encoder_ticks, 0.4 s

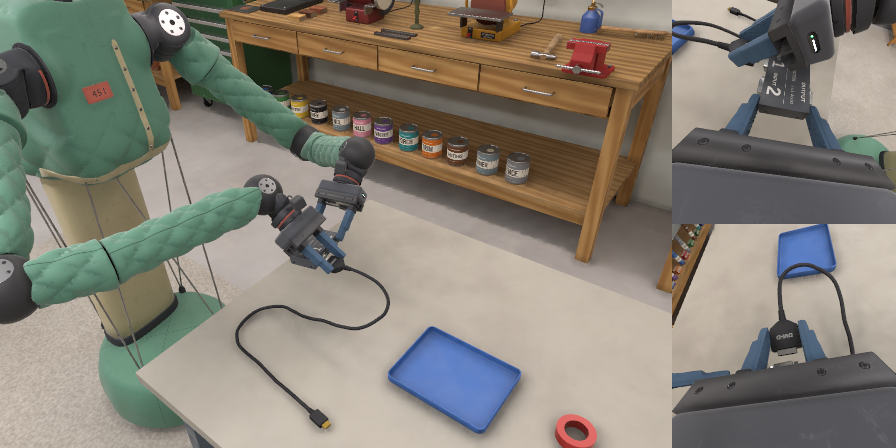R joints 67 34 -85 110 -164 74 80, 839 -29 932, 81 6 -58, 6 -100 -1, 39. L joints 32 30 -31 105 -98 72 -47, 759 56 925, 10 -82 -56, -99 -8 -6, 65. Torso joints 706. Camera 1392 -731 1650, -50 65 -57, 82 57 -6
2811,2436,1082,3301,183,2893,2964,39,2406,2387,1693,3242,930,2867,1515,65,706

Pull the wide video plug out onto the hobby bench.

2810,2442,1083,3298,183,2884,2961,0,2369,2450,1741,3254,972,2854,1496,55,706
